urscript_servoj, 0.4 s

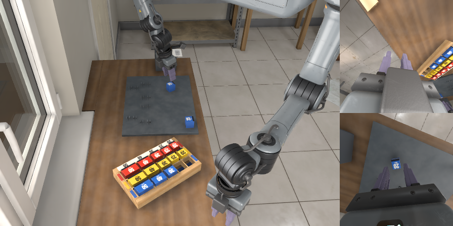R joints -18 76 -77 108 -8 -29 107, -61 -386 102, -20 7 -98, 29 96 0, 39. L joints 5 -2 2 92 -21 -97 20, 461 213 205, 0 0 -100, 0 -100 0, 30. Torso joints 623. Base. Camera 895 374 946, -59 -46 -66, -63 78 1
servoj([-0.3089, 1.3207, -1.3482, 1.8935, -0.1318, -0.5031, 1.8727]) # right
rq_move(148) # right
servoj([0.0921, -0.0419, 0.0266, 1.5980, -0.3681, -1.6967, 0.3453]) # left
rq_move(173) # left
set_torso([0.623])
set_base([0.000, 0.000, 0.0000])

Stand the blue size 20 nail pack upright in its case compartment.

servoj([-0.4756, 1.2383, -1.3657, 1.8355, 0.3301, -0.5469, 1.6216]) # right
servoj([0.0917, -0.0410, 0.0245, 1.5993, -0.3677, -1.6970, 0.3470]) # left
set_base([0.000, 0.000, -0.0003])
